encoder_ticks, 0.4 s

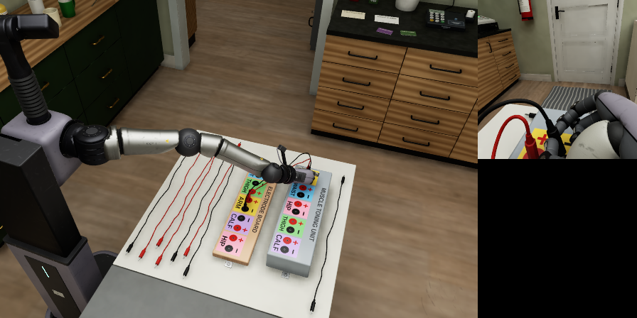R joints 83 53 -40 33 -49 29 152, 440 -759 102, 80 -4 -60, -4 -100 1, 0, tips 16 30 89, 16 47 91, 6 38 53, -8 36 47. Torso joints 778. Base. Camera -641 -885 1185, 67 25 -69, 35 -94 1
2995,2649,1588,2425,1495,2383,3773,0,16,30,89,16,47,91,6,38,53,-8,36,47,778,0,0,2048

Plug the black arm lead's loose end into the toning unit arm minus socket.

2981,2651,1597,2417,1500,2381,3771,0,18,52,73,21,26,74,6,38,53,-8,36,47,778,0,0,2048
